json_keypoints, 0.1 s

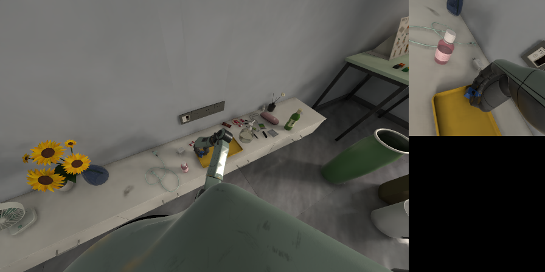R 339 -475 36, 5 0 -100, 99 15 5, 18, tips 19 36 148, 30 73 150, 8 74 150, -13 48 74. Base. Head -59 52. Camera 69 -65 840, 32 -53 -78, -86 -51 0
{"arm": {"points": [333.1, -475.5, 155.7, 319.7, -477.9, 34.9, 357.7, -472.2, 36.7], "thumb": [19.5, 36.2, 148.1], "index": [30.5, 73.4, 150.2], "middle": [8.4, 74.1, 150.0], "ring": [-13.4, 48.4, 73.7]}, "base": [0.0, 0.0, 0.000], "head": [-1.033, 0.901]}

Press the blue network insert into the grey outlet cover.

{"arm": {"points": [333.1, -475.5, 155.8, 326.9, -476.8, 35.3, 350.5, -473.2, 36.5], "thumb": [20.1, 43.2, 146.6], "index": [29.8, 68.9, 149.0], "middle": [8.2, 70.7, 148.9], "ring": [-13.4, 49.4, 70.7]}, "base": [0.1, 0.0, 0.000], "head": [-1.030, 0.901]}
